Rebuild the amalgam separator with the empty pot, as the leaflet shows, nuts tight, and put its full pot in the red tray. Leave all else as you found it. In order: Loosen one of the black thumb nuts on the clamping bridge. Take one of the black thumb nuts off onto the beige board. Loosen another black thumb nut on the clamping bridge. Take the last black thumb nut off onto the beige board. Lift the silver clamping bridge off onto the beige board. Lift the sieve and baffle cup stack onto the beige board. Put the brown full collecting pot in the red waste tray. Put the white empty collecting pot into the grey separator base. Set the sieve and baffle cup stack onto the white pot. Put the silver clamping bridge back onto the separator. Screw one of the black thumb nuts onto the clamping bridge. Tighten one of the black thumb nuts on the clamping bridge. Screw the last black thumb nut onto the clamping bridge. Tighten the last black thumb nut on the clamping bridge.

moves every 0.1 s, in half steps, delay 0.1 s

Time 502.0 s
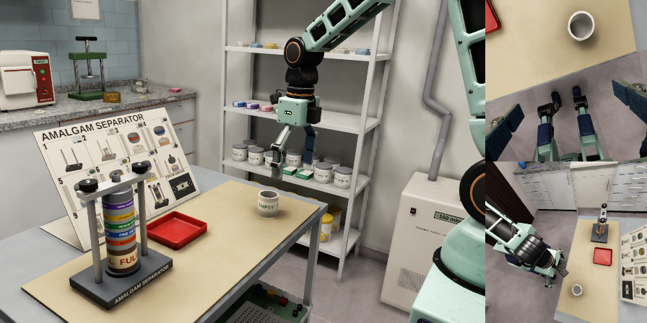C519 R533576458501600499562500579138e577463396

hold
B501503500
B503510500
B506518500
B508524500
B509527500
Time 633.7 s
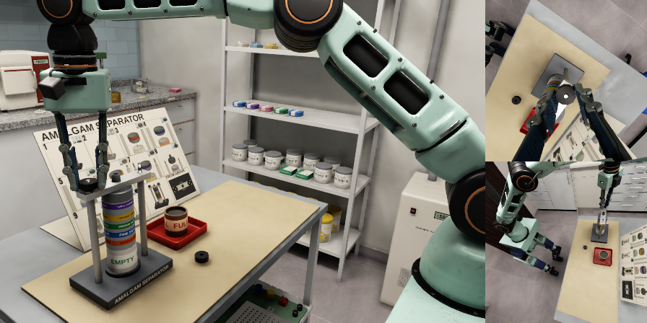C519 R433559398501600500401501487031e520490388

R498500499500622500500
R498500499500620500500
R498500499500620500500
R497500500500622500500
R497500500500620500500
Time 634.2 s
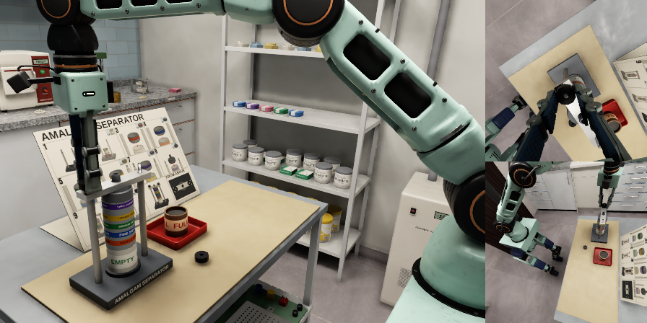C519 R434559398501600500446500584031e519489383

R497500500500620500500
R496500502500620503500
R496500502502622501500
R496500502502622501500
R495500503502620501500
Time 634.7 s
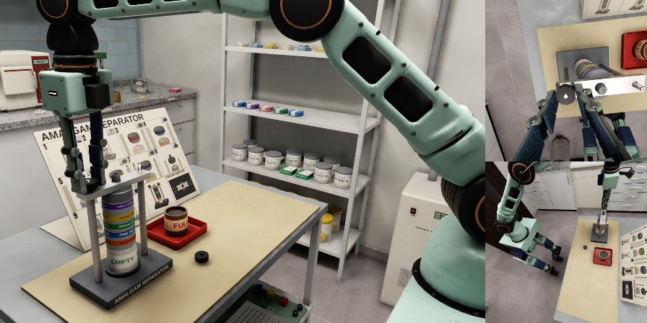C519 R434559397501600500552500585031e518488378

R496500505502620501500
R496500505502622501500
R496500505502622501500
R498500506502622501500
R498500506503622500500
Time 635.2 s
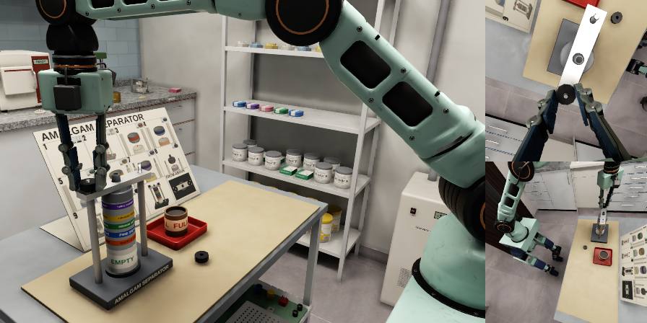C519 R433559397501600499599499489031e517488374

R499500504503620500500
R499500504500620500500
R500500506500620500500
R500500506500612500510
R502500504501570498508
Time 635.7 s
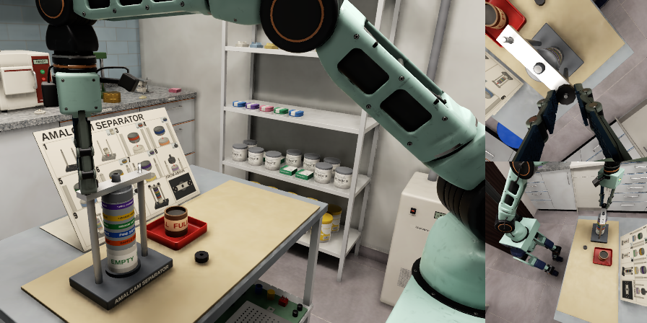C519 R433560397500600500534499406031e516489369

R500500503501526498500
hold
R498500499500492500500
R500500500500450500500
R500500500500404500500
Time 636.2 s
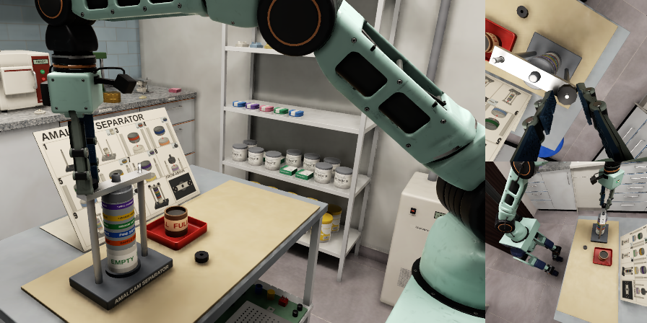C519 R433560398501600500520500402039e515490368

R500500500500382500500
R500500500500378500500
R500500500500380500500
R500500500500380500500
R500500500500380500500
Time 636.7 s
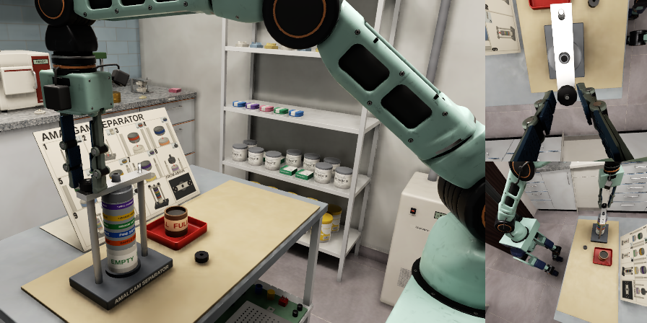C519 R433560398501600500596499471039e517489372

R500500500500378500500
R500500500500378500500
R500500500500380500500
R500500500500380500500
R500500500498380499500
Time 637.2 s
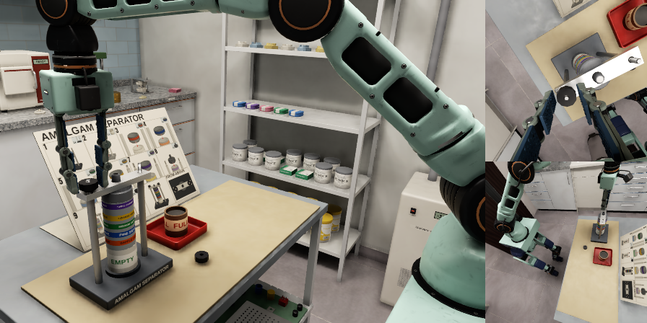C519 R433560398500600500567500574039e518488377

R500500500501380498500
R500502500500380500500
R501500498500380500500
R502500501500380500500
R500500500500380500500
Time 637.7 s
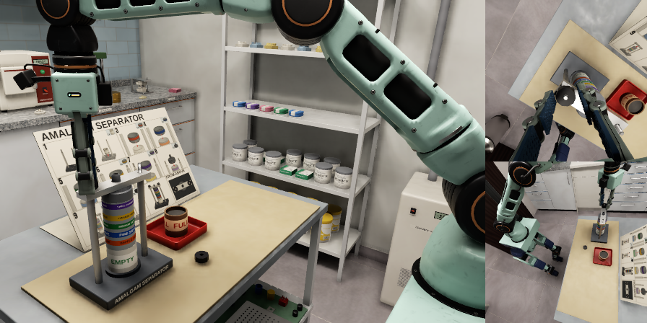C519 R433560398500600500462500593039e519489382

R500500500500386500484
R500500500500430500500
R500500500500474500500
hold
hold
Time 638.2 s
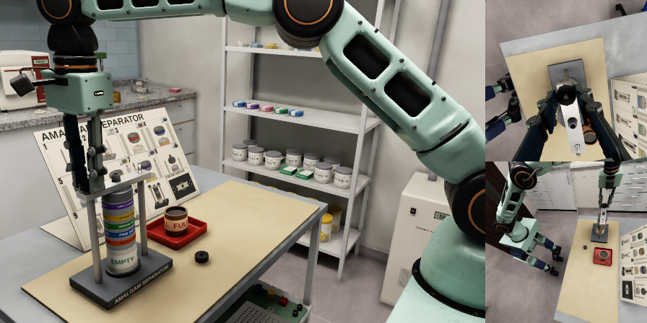C519 R433560398501600500414501550031e520489385

hold
R499500502500500500490
hold
hold
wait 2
R499500502500552500500
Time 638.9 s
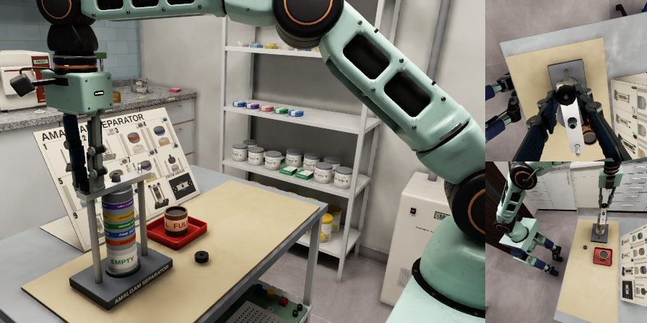C519 R433560398501600500413501550030e519489385

R499500502500602500500
R499500502500622500500
R499500502500622500500
R499500502500624500500
R499500502500622500500
